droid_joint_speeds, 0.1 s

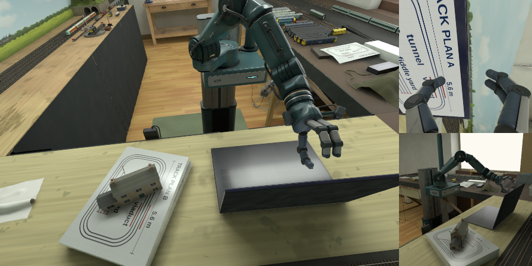R joints 42 -73 39 94 60 -35 -43, 693 86 284, 94 -2 -35, 35 -1 94, 65, tips 0 -41 116, 10 39 118, -10 39 118. Torso joints 924. Camera 918 -156 609, -72 1 -69, 9 99 -7

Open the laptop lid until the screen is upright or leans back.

[0.16, -0.48, -0.62, 0.83, 0.30, -0.17, 0.02, 0.09, 0.000, -0.019, 0.003, 0.000, 0.039, 0.003, 0.000, 0.049, 0.003, 0.000]
